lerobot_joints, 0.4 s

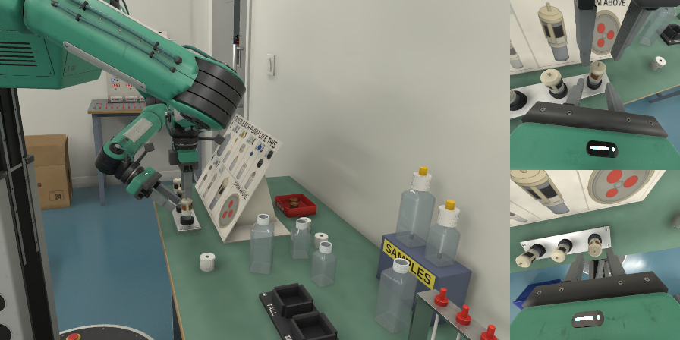R joints 64 4 -110 103 -121 77 -89, 340 84 890, 0 -1 -100, 29 -96 1, 44. L joints 25 35 -110 117 -42 -87 103, 300 90 846, 81 -12 -57, -15 -99 0, 42. Torso joints 818. Base. Camera 480 -916 1280, 4 95 -31, 100 -4 3
{"right_j1.pos": 64.0, "right_j2.pos": 4.4, "right_j3.pos": -110.2, "right_j4.pos": 103.1, "right_j5.pos": -121.2, "right_j6.pos": 76.9, "right_j7.pos": -89.4, "right_grip.pos": 40, "left_j1.pos": 25.0, "left_j2.pos": 34.7, "left_j3.pos": -109.6, "left_j4.pos": 116.9, "left_j5.pos": -41.7, "left_j6.pos": -86.6, "left_j7.pos": 103.4, "left_grip.pos": 38, "t1.pos": 818.0, "forward.pos": 0.0, "left.pos": 0.0, "turn_left.pos": 0.0}

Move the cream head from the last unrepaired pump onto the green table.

{"right_j1.pos": 62.9, "right_j2.pos": 4.2, "right_j3.pos": -111.2, "right_j4.pos": 101.6, "right_j5.pos": -122.2, "right_j6.pos": 75.7, "right_j7.pos": -89.8, "right_grip.pos": 40, "left_j1.pos": 25.0, "left_j2.pos": 34.7, "left_j3.pos": -109.6, "left_j4.pos": 117.0, "left_j5.pos": -41.7, "left_j6.pos": -86.6, "left_j7.pos": 103.4, "left_grip.pos": 38, "t1.pos": 818.0, "forward.pos": 0.0, "left.pos": -0.2, "turn_left.pos": 0.0}
